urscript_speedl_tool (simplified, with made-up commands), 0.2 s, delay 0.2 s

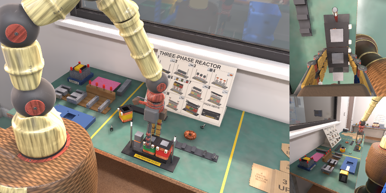R 73 784 851, 0 100 0, -42 0 -91, 54. Base. Camera 878, 3 56 83, 100 -6 0

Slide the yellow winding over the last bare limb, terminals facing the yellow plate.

speedl(in_tool([0.000, 0.000, 0.000, 0.00, 0.00, 0.00]), a=5)
rq_move(127)
set_base([0.000, 0.000, 0.00])
